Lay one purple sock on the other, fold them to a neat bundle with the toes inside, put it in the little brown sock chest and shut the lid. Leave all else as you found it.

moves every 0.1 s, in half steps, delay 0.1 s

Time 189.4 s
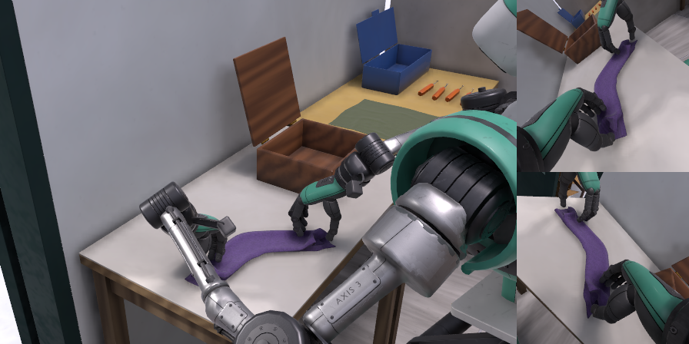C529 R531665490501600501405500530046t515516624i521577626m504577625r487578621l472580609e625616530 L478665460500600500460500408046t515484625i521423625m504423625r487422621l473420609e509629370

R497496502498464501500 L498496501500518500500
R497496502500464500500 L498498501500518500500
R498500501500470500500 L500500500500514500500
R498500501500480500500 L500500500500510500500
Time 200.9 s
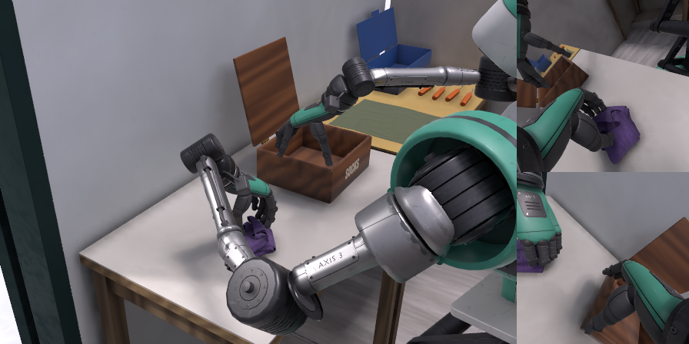C529 R527640527500600500410500544096t515487623i521602626m504606625r487607621l472602603e632599537 L498661487500600500420500440046t515484624i521423625m504422625r488422621l472420609e506633400

L497506495
L497506495
L498508497
L502506503
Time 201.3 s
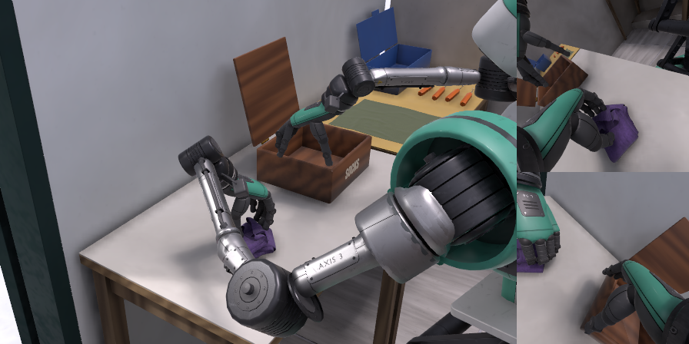C529 R527640527500600500410500544096t515487623i521602625m504606625r487607621l472603603e632599537 L498662486500600500420500440046t515484624i521423625m504422625r488422621l472420609e506633400

L512504514
L522502527
L529502534
L530502536
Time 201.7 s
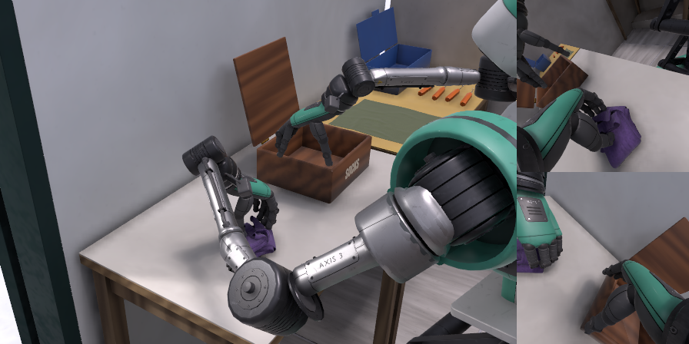C529 R527640527500600500410500544096t515487623i521602625m504606625r487607621l472603603e632599537 L500662488500600500420500440046t515484624i521423625m504422625r488422621l472420609e507633402

L532500535
L528494532
L521476525
L514458517
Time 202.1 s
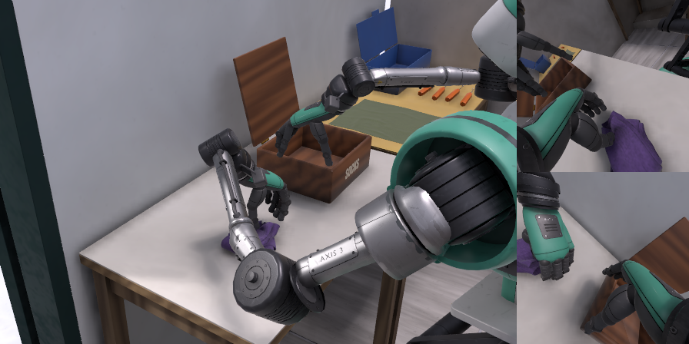C529 R527640527500600500410500544096t515487623i521602625m504606625r487607621l472603603e632599537 L506662496500600499420500440046t515484624i521423625m504422625r488422621l472420609e508634408

L508454509
L505462504
L503480501
L500494500
